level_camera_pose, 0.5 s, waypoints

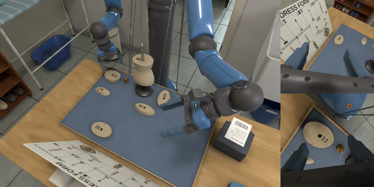R -186 734 793, 15 99 -4, 92 -13 38, 92. L 50 505 302, -83 55 6, 7 0 100, 82. Base. Camera 821, -4 78 63, 100 5 0
R453684448515599496592487538092 L512626325417555506507500600082 B500500500

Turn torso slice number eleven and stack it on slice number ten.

R450689446496600494555507583092
